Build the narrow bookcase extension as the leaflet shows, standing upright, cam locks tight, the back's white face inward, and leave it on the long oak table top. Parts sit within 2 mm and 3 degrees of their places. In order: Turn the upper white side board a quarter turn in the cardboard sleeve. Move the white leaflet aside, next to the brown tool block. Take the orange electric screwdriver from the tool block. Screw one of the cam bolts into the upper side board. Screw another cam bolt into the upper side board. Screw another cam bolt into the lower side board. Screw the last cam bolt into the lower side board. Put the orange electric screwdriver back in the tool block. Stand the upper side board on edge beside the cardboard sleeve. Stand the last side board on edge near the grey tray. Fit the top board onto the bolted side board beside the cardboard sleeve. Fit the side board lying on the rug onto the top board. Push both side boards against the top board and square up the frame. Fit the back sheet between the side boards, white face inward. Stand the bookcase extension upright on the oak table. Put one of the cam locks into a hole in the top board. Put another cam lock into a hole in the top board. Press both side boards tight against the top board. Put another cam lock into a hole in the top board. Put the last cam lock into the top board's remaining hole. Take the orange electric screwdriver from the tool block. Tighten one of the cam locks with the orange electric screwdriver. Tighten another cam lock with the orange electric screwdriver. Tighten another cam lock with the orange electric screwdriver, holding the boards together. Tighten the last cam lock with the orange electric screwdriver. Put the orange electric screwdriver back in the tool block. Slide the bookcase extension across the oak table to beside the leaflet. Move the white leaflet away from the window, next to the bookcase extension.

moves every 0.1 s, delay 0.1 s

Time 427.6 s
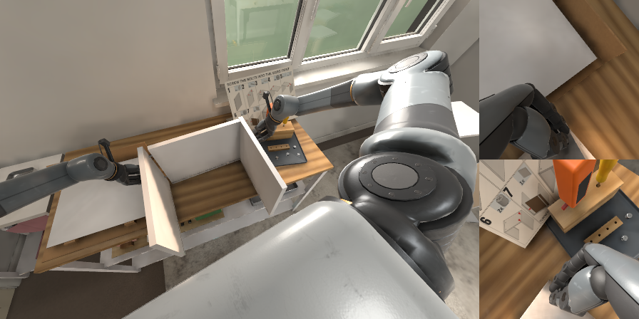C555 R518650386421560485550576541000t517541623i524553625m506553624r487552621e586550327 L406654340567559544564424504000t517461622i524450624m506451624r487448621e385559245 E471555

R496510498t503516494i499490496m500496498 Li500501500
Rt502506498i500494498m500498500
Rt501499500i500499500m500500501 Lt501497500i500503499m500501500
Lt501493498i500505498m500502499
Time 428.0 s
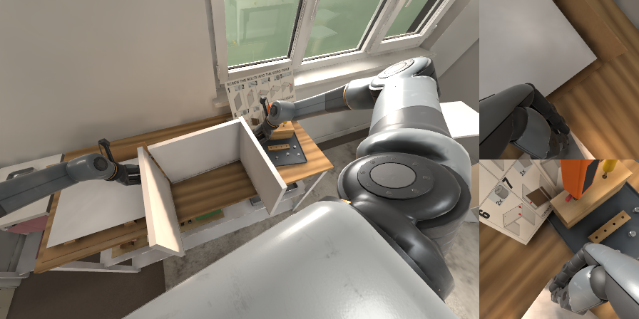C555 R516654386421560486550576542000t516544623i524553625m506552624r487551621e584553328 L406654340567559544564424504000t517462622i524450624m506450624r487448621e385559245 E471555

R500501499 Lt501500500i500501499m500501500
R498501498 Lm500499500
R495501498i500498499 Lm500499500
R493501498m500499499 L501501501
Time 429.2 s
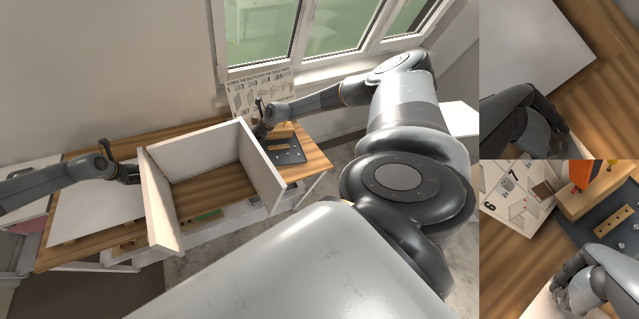C555 R510654383421560486550576542000t516547621i524553625m506552624r487551621e582550329 L406654340567559544564424504000t517460622i524449625m506450624r487448621e384559246 E471555

R491502495t502512494i499489496m500495498r500498500 Lt501499500i500504499m500501500
R492502496t502507497i499491497m500496498r500496500 Lt501496499i499506498m500502499
Rt501502499i499493498m500497499
Rt501498501i500495498m500498499 Lt501497499m500502499
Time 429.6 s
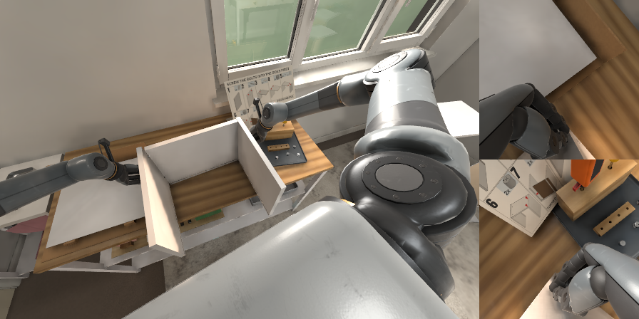C555 R508654383421560486550576541000t516548620i524555625m506553624r487549621e580550330 L406653340567559544565424504000t516458621i524449625m506450624r487448621e384559246 E471555

R495502498t501499501i499494498r500503500 Lt501498499
Rt501501501i499493498 Li500505498
Rt501503500i499492498m500497499
Rt502504499i499491497
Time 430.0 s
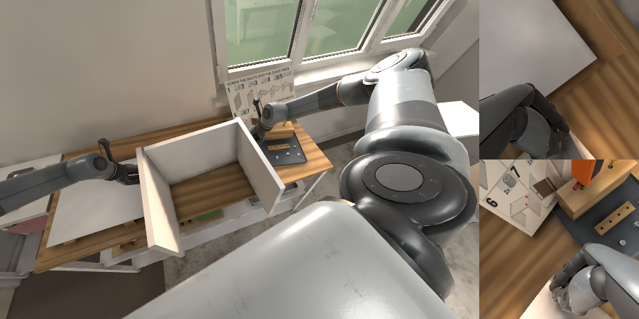C555 R509654382421560486550576541000t516547621i524555626m506553625r487551621e581550330 L406653340567559544565424504000t516458621i524449625m506450624r487448621e384559246 E471555

Rt502505498i499490496m500496498 Lt500499499i500505498
Rt502506498
Rt502507497 Li500504498
Rt501500500i500494498m500498499
Rt500496501i500497499m500499500 Lt501500500i500504499
R495502498 L505502502
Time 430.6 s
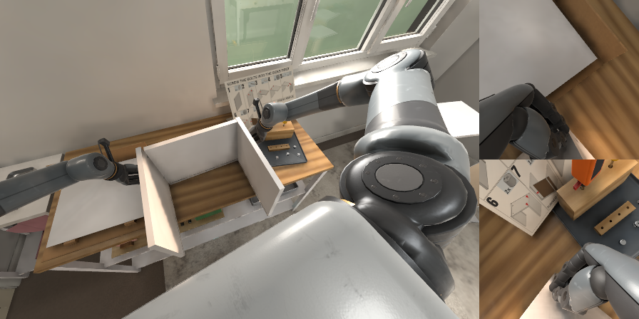C555 R508654382421560486550576541000t516547621i524555626m506553625r487551621e581550330 L406653340567559544565424504000t516458620i524449624m506450624r487448621e384559246 E471555

R493502498t501505497i499491497m500496498 L506502503
R492502497t502510494i499488495m500494497 L507502504
R491502497t502510494 L508502504t500501500i500504498
R491502497t502509496r500496500 L509502505
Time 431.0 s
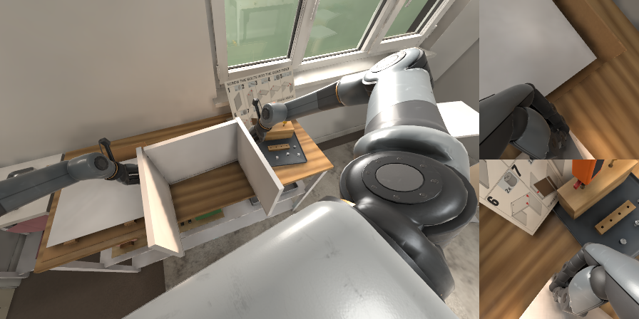C555 R508654382421560486550576541000t516548619i524554625m506553625r487551621e580550330 L406653340567559545565424504000t516457619i524448625m506450624r487448621e384559246 E471555

R490502497t501504499i499492497m500496499 L510502505
R490502497t501499501i500495498m500497499
Rt501498502i500495499m500498500 L509503504t500505502i499506499m500504499r500504500
Lt500506503
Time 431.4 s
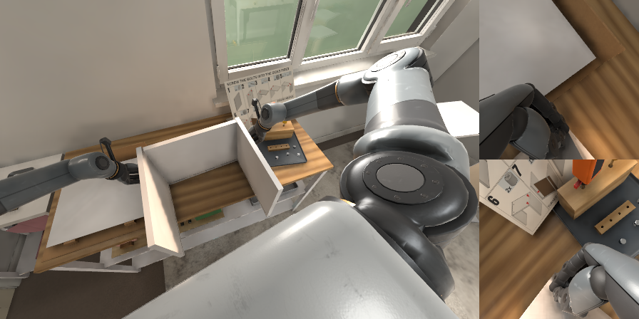C555 R507654382421560486551576542000t516548619i524555625m506553625r487549621e580550331 L407653341567560545565424504000t516455618i524448625m506449624r487448621e384558247 E471555

Rm500497499r500498499
Rt501499502i499492498 Lm500503499
Ri499492497 Lt501505503
hold
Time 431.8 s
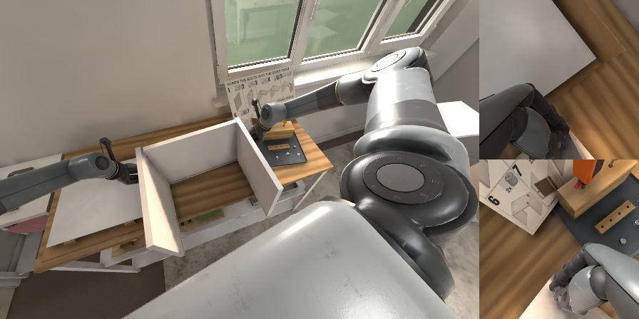C555 R507653382421560486551576542000t516549620i524556626m506554625r487548621e580550331 L407653341567560545565424504000t516456618i524448625m506450625r487452621e385558247 E471555

Rr500502500 Li499506498
Lt501504503i499507498
Rr500499500
Rr500499500 Li500505498m500501499r500496500
Lt501503502
Rr500499499 Lt501503502i499507497m500502498
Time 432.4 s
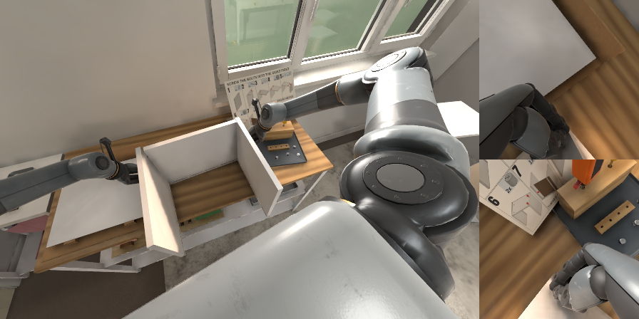C555 R507653382421560487551576542000t517550620i524557626m506555625r487549621e580550331 L407653341567559545565424504000t516455619i524447626m506449625r487452621e384558247 E471555

Lt501502502m500503498
Lt501506503i499508497m500505499r500504500
hold
hold
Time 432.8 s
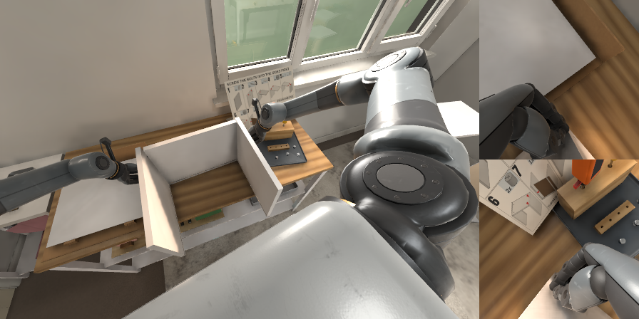C555 R507653382421560487551576542000t516550620i524557626m506555625r487548620e580550331 L407653341567560545565424504000t516454619i524447625m506449625r487450621e384558247 E471555

hold
hold
hold
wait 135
R493503498 L502504502
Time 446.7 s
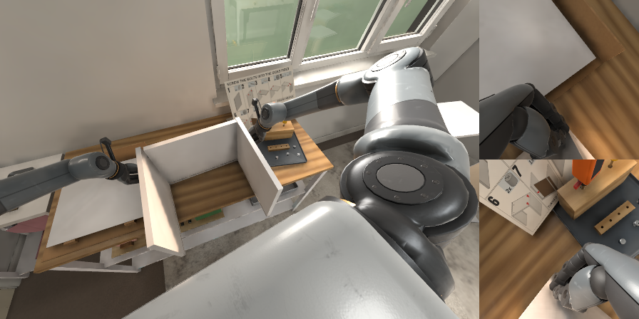C555 R507653382421560486551576542000t517551620i524557626m506555625r487548620e580550331 L407653341567560545565424504000t517454619i524447625m506450625r487453621e385558247 E471555

R497503500 L496504499
R500503501 L491503497i500506498m500501498r500496500
R503502502t501499500r500502500 L488502495t501502501m500501498
R504502502t501501499i499491497 L485500492t501500500i500506497e496493494
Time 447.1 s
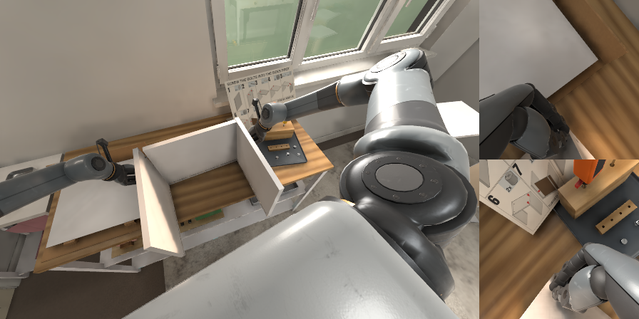C555 R508654382421559486550576541000t516548621i524556626m506553625r487548620e581550330 L404653339567559544564424504000t517458621i524449625m506450625r487451621e384559245 E471555

R503501501t501503499m500496498 L485496490500499502500t501498500m500502499e495488492
Rt502504499i499491497 L489484487499497506500
Rt502505498i499490496 L495473484498496510500
Rt502506498m500496498 L498466481497495513500
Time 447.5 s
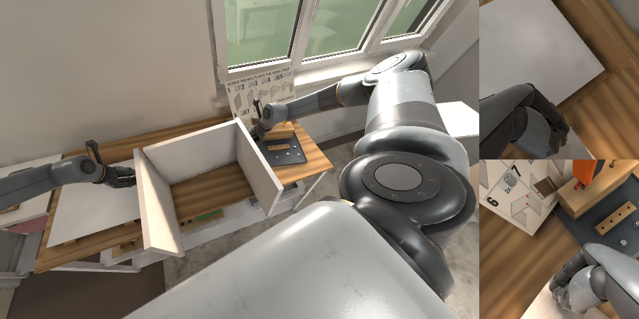C555 R509654382421559486550576541000t516548621i524555626m506553625r487550620e581551330 L399649334563563546569428506000t517457621i524448625m506450624r487449621e382554241 E471555

Rt501503499i499491497m500497498 L500462479496494515500t501503501i500504499m500501499
Rt500496501i500496498m500499499r500501500 L503461478496494515500t500504501i500502499m500499499r500498500
Ri500496499 L507462476496494515500t500507502i500497500m500495500r500495500
Rm500499500 L513465473496494515500t500511502i501487501m500488501r499492500
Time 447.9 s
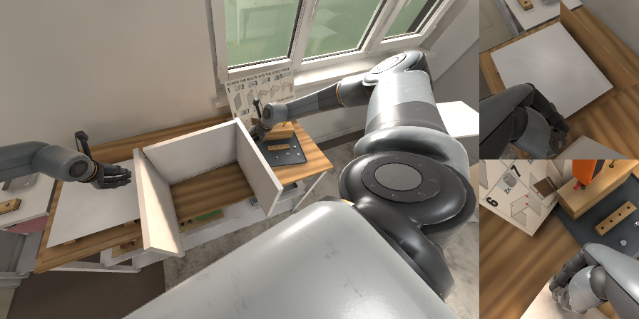C555 R508654382421559486550576541000t516547621i524555625m506553625r487550620e581551330 L399633325543577547582444516000t516458621i524448625m506449624r487448621e382533239 E471555

L517467472496494514500t500507502i501493501m500493501r499494500
Ri500497499r500501500 L520469471496495514500t500509501i501491500m500491500r499491500e512468495
Rt500497500 L522470471497495514500t500503501i500498500m500497500r500496500
L523470471497494514500t500507500i501493499m500493499r499492500
